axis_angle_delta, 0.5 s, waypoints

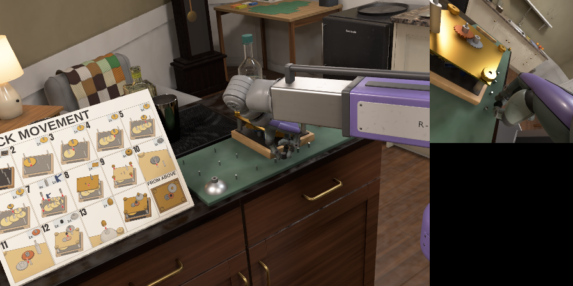R 547 310 44, 0 0 -100, 20 -98 0, 10, tips 16 36 122, 24 61 123, 6 60 123, -8 30 70, -17 31 62. Base. Camera -411 626 599, 88 -13 -45, -21 -97 -12

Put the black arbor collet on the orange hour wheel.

position: 1.2 -0.2 7.9; rotation: -0.17 0.02 0.99 3.9; gripper: 0.0; thumb: 0.0 0.4 -0.1; index: -0.1 -0.1 0.0; middle: 0.0 -0.4 -0.2; ring: 0.0 0.0 -0.2; little: 0.1 0.0 0.1
